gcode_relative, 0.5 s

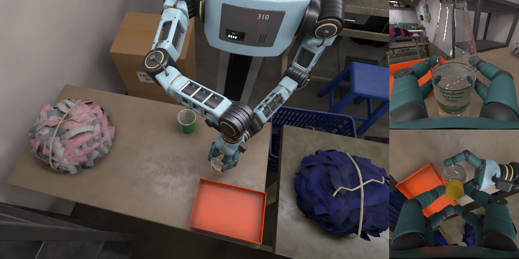R 510 10 216, 0 0 -100, -88 47 0, 26, tips 19 -20 131, 19 22 131, -19 7 127, -19 -7 127. L 513 -13 105, 87 -49 0, -49 -87 0, 47, tips 19 31 130, 19 -32 131, -19 -32 131, -19 32 131. Camera 786 -20 914, -43 -12 -90, -23 97 -2

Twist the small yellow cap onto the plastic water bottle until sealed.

T1 G91 G1 X0.0 Y0.0 Z0.0 A0.0 B0.0 C0.0 S10.5
T2 G91 G1 X0.0 Y0.0 Z0.0 A0.0 B0.0 C0.0 S32.3
